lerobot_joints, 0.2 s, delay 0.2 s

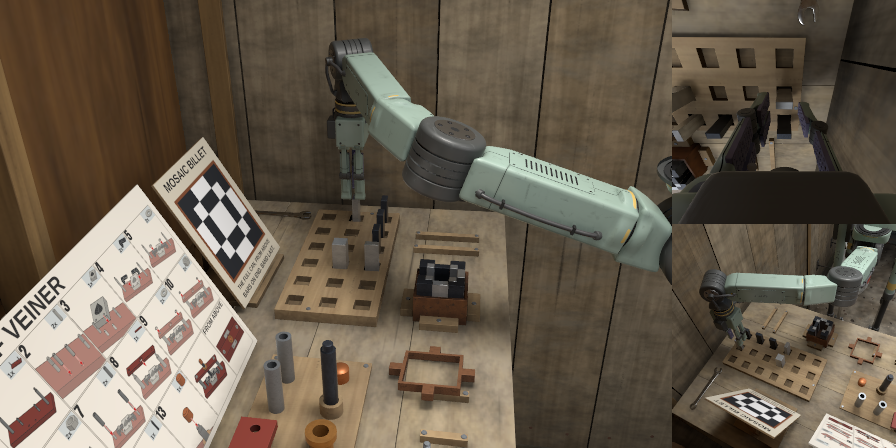R joints -6 108 90 71 73 96 115, 746 -312 94, 0 0 -100, -1 -100 0, 37. Torso joints 558. Base. Camera 541 889 675, 18 -86 -48, -98 -18 -4
{"j1.pos": -5.8, "j2.pos": 108.2, "j3.pos": 89.6, "j4.pos": 70.5, "j5.pos": 72.8, "j6.pos": 96.4, "j7.pos": 114.6, "grip.pos": 31, "t1.pos": 558.3, "forward.pos": 0.0, "left.pos": 0.0, "turn_left.pos": 0.0}

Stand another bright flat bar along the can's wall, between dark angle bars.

{"j1.pos": -6.0, "j2.pos": 107.3, "j3.pos": 90.1, "j4.pos": 71.4, "j5.pos": 73.5, "j6.pos": 95.4, "j7.pos": 114.7, "grip.pos": 26, "t1.pos": 558.3, "forward.pos": -0.1, "left.pos": 0.1, "turn_left.pos": 0.0}
